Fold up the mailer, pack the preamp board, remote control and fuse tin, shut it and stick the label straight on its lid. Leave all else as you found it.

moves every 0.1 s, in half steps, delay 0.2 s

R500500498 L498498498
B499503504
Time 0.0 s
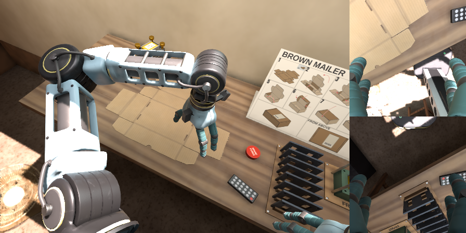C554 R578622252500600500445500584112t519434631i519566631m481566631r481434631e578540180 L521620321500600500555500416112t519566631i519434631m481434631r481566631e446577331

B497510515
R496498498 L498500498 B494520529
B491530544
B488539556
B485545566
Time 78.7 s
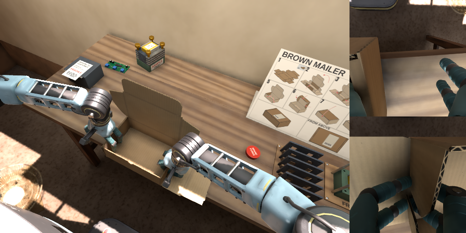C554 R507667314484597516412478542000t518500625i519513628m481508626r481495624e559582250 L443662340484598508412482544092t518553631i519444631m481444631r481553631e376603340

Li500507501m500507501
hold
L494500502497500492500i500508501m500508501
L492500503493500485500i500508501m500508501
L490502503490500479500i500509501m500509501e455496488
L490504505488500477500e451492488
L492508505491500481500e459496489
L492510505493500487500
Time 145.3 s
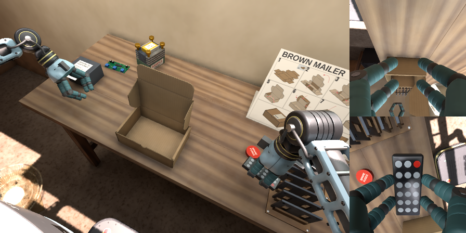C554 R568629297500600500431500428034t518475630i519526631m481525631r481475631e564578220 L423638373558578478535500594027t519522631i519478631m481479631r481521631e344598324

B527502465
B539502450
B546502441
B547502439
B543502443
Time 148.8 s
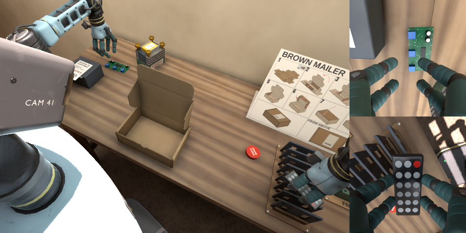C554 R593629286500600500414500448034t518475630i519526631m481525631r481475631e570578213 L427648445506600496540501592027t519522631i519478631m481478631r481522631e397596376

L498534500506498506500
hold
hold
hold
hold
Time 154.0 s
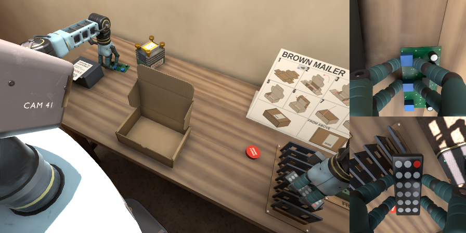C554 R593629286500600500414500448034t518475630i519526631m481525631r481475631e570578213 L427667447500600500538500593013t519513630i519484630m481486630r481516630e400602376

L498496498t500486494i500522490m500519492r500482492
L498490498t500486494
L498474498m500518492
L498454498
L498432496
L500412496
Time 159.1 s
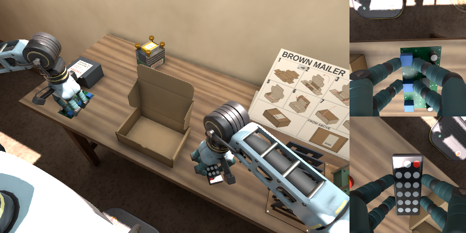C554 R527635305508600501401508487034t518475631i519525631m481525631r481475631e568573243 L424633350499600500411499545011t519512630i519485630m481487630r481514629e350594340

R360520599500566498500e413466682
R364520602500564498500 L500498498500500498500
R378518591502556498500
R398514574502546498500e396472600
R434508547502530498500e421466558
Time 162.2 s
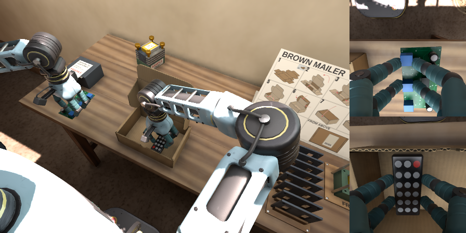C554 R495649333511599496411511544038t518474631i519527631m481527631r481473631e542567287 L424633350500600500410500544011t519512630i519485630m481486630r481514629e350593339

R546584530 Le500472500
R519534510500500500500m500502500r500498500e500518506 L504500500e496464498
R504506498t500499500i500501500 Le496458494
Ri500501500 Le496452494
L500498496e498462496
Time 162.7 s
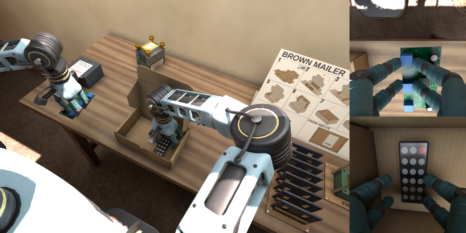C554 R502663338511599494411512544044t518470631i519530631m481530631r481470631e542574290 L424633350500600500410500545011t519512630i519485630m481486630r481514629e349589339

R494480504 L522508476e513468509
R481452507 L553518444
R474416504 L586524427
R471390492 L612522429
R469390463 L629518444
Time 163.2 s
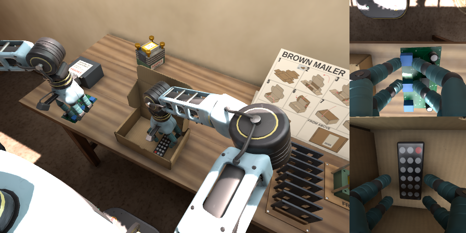C554 R499656339511599495411512544045t518469631i519530631m481530631r481469631e541572290 L431635344500600500410500544011t519512630i519485630m481486630r481514629e355583343

R463408433 L640514457e654466558
R493438411500500502500 L643510463498502498500e660408529
R548466401 L643510469500500498500e667376499
R600486400500500504500 L645508473e666378475
R632496398502500506500 L646508476e659422468
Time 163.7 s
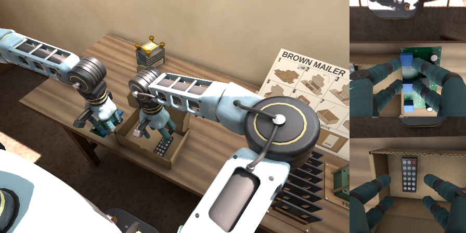C554 R496639327511599496411512544045t518469631i519530631m481530631r481469631e546561281 L458639336499600499411499545011t519512630i519485630m481486630r481514629e386571353

R642500401502500506500 L636506477e639466471
R644502405502500506500 L618506479
R646510427500500506500 L584504483
R648520458500500504500
R653530498500500504500
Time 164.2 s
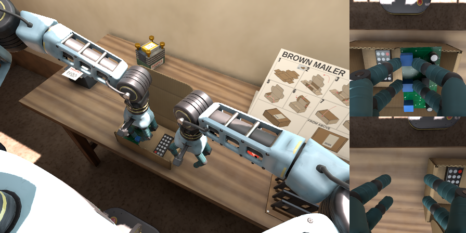C554 R525639309506600498410506544045t518469631i519530631m481530631r481469631e565567250 L484641332498600500410498544011t519512630i519485630m481486630r481514629e413562348

R652540530500500502500
R650544554500500502500
R649548564502500500500
R649548566502500500500
R649548566504500500500 L498498498
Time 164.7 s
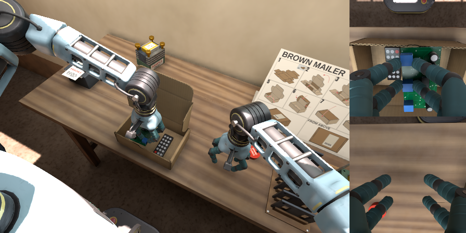C554 R555647315501600498410502544045t518469631i519530631m481530631r481469631e569576242 L486641331500600500410500544011t519512630i519485630m481486630r481514629e415562348

R638542561504500500500 L498498498
R618536554
R583526539504500498500
R546514522
hold
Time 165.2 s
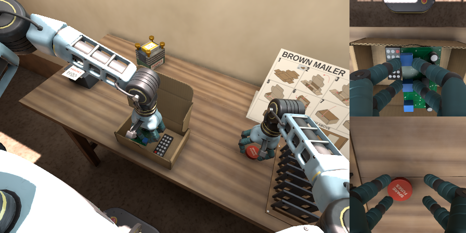C554 R581655327499600499410500544045t518469631i519530631m481530631r481469631e567580255 L486641331500600500410500544011t519512630i519485630m481486630r481514629e415562348

hold
R500500498
hold
hold
hold
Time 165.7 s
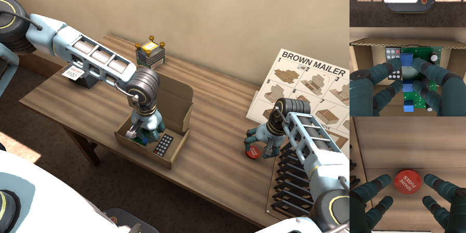C554 R584656328500600500410500544045t518469631i519530631m481530631r481469631e567581256 L486641331500600500410500544011t519512630i519485630m481486630r481514629e415562348

L496498500
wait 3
L499510516500508500500
L499524532500516500500
L499546538
L499564532
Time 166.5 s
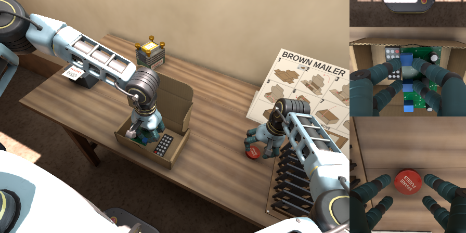C554 R584656328500600500410500544045t518469631i519530631m481530631r481469631e567581256 L486641333500600500411500546011t519512630i519485630m481486630r481514629e415563348

L498578520
L497586508
L496582502
L496570500
L498552500t499488495i501523489m501517492r501482491
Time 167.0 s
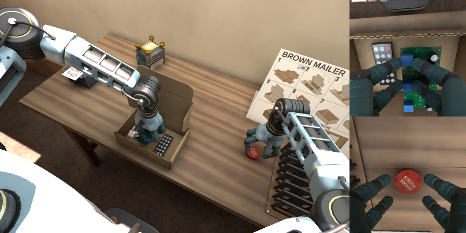C554 R584656328500600500410500544045t518469631i519530631m481530631r481469631e567581256 L486656338499600500414499551011t519512630i519485630m481486630r481514629e417571350

L500534496
L502520494
L507510493
L506504494
L506502494
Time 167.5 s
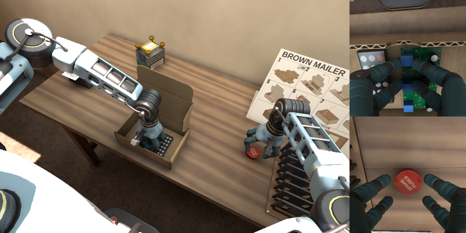C554 R584656328500600500410500544045t518469631i519530631m481530631r481469631e567581256 L487665338499600500414500551011t518512630i519485630m481486630r481514629e420575350

L502502496
hold
hold
hold
Rt500494500i500507500m500507500r500494500 Lt500491497i501517493m501513495r501486494
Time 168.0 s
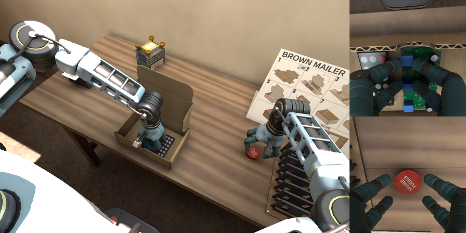C554 R584656328500600500410500544045t518469631i519530631m481530631r481469631e567581256 L488666337500600500414500550011t518512630i519485630m481486630r481514629e421576350

Rt500485500i500516500m500516500r500485500 Lt500497499i500506498m500505498r500495498
Lt500501500i500499500m500499500r500501500
Ri500510500m500510500 Lt500503500i500497500m500497500r500503500
hold
Rr500498500
L498496500i500499500m500499500r500500499
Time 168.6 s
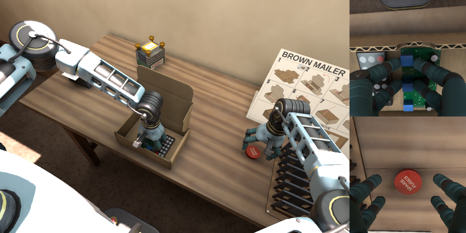C554 R584656328500600500410500544074t518455631i519545631m481545631r481456631e567581256 L488666337500600500414500550016t518515630i519483631m481484631r481516629e421576350

L498488500r500498500
L498474500i500501500
L496454498t500503500i500500501m500498500r500501501
L496432498r500502501
L492412495i500499500r500503501
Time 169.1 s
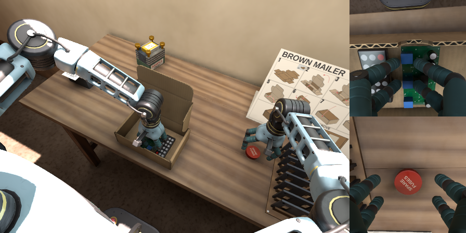C554 R584656328500600500410500544075t518455631i519546631m481546631r481454631e567581256 L488662337500600500414500550018t518516630i519482631m481483631r481516629e420574350

L487398491i500499500
L471396484t500501501r500502501
L459402481
L463432483
L477462490
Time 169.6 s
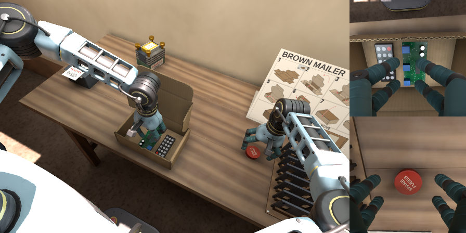C554 R584656328500600500410500544075t518455631i519546631m481546631r481454631e567581256 L485643335500600500414500550022t518519631i519481631m481481631r481519631e413564349

hold
hold
hold
L496500498500502500500
L496500498
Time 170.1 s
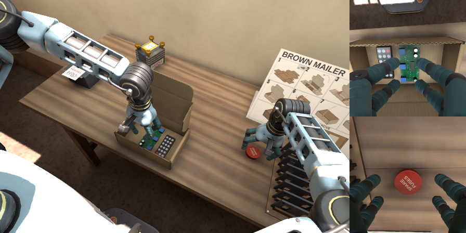C554 R584656328500600500410500544075t518455631i519546631m481546631r481454631e567581256 L482639334500600500414500550022t518519631i519481631m481481631r481519631e410562349

hold
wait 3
R496496500
hold
hold
hold
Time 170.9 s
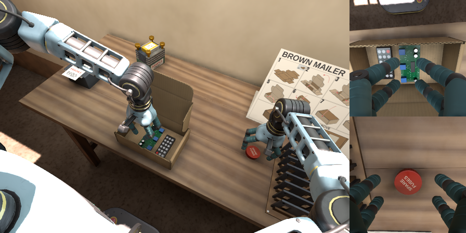C554 R584656328500600500410500544075t518455631i519546631m481546631r481454631e567581256 L482639334500600500414500551022t518519631i519481631m481481631r481519631e410562349

R500522506t500507500i500493500m500494500r500506500
R503546510t500513500i500487500m500488500r500512500
R503558510t500513500m500488500r500512500
R502554506t500512500i500488500m500488500r500512500
R498538502t500512500i500488500m500488500r500512500
R498524498t500511500i500488500m500488500r500512500
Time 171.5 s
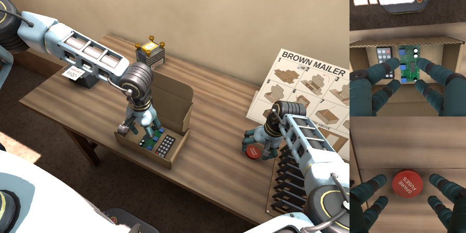C554 R585663330500600500410500544052t518467631i519535631m481536631r481465631e566584259 L482639334500600500414500551022t518519631i519481631m481481631r481519631e410562349

Rt500505500i500495500m500490500r500507500
Rt500501500i500499500m500498500r500501500
Rt500507498i500490497m500489497r500510497
Rt500513496i500481494m500481494r500519494
Rt500516495i500476492m500475492r500524492
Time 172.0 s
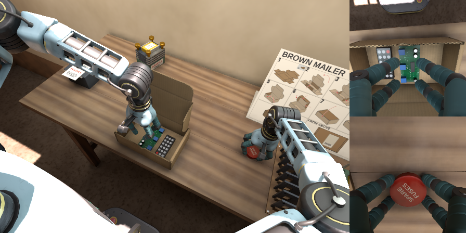C554 R585666330500600500410500544037t519474631i519527631m481529632r481473632e566586260 L482639334500600500414500551022t518519631i519481631m481481631r481519631e410562349

Rm500476492
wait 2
R498494498 L453498514505526492500
R498482498 L405498529511552485500
R496462498 L366498542516574479500e324504512
R494440500 L350500542516582477500e300522496
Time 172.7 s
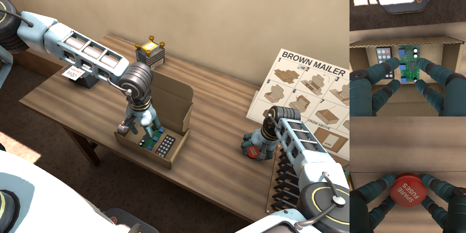C554 R585667330500600500410500544033t519476631i519526631m481527631r481474631e566585260 L479639335502600501417501556022t518519631i519481631m481481631r481519631e403562350

R494420500 L350500546516586475500e285546473
R490408495500498500500 L358502549516590473500
R457406481500484500500 L371502558512596471500
R419408463500470500500 L384502565509602469500
R388412451502458500500 L400502574505604466500
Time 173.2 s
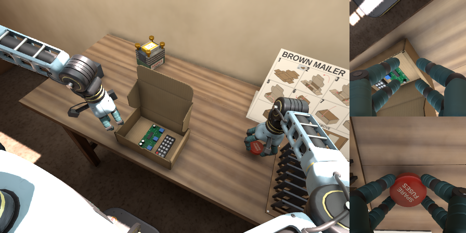C554 R584653330500600501410500543033t519476631i519526631m481527631r481474631e567580256 L451639345523597505463503593022t518519631i519481631m481481631r481519631e359572344

R374414444502452500500e506470430 L416502578501602464500
R372416442502450500500e503476438 L432504573499592468500
R370418442502450502500e498474448 L449502562498576472500
R370418442502450502500e497480458 L469502540499550482500
R370418442500450502500 L484500519
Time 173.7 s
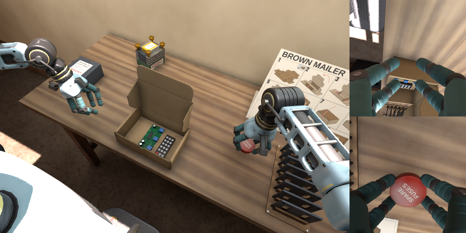C554 R562635320501600503401500515033t519476631i519526631m481527631r481474631e568574241 L433639359542589483532503595022t518519631i519481631m481481631r481519631e343585332

R368418441500450502500
R366424447500448502500
R360448467502446502500
R354476494502444502500
R355510527502444504500e475454592
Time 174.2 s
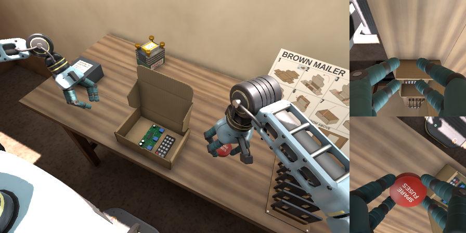C554 R535619309500600505402501480033t519476631i519526631m481527631r481474631e567569238 L430639362544586476547500588022t518519631i519481631m481481631r481519631e343585332

R358536549502444504500e465458616
R363554563502446504500
R366562570502448504500
R368564572504448506500
R368564572504448506500
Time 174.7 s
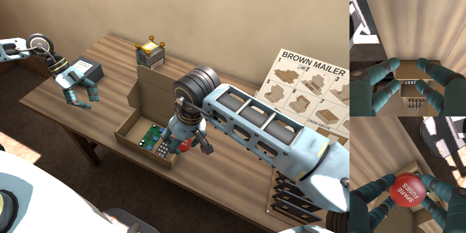C554 R507623316497600505417501445033t519476631i519526631m481527631r481474631e559561261 L430639362544587476547500588022t518519631i519481631m481481631r481519631e343585332

R368564572506448506500
R370562572506450504500
R383556563506454504500e414530597
R402546550506462504500
R435530531504476504500
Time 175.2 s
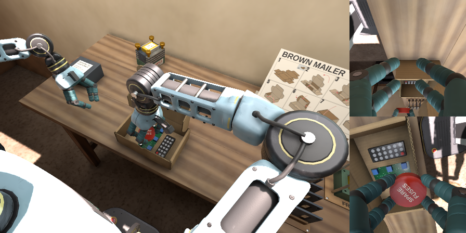C554 R481635331493600504441499419033t519476631i519526631m481527631r481474631e543566286 L430639362544587476547500588022t518519631i519481631m481481631r481519631e343585332

hold
hold
hold
hold
R500500498502500500500
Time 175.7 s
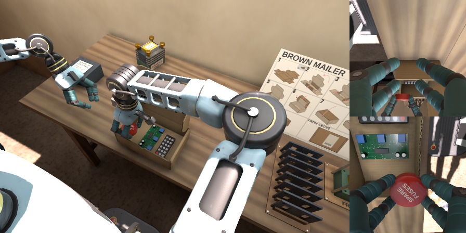C554 R470640337491600504453500412033t519476631i519526631m481527631r481474631e536568292 L430639362544586476547500588022t518519631i519481631m481481631r481519631e343585332

hold
hold
Ri501478493m501476492r501522493
Ri501478493m501476492r501522493
R504500496i501477493m501476492r501522493 L502498496
Ri501477493m501476492r501522493 L502498494
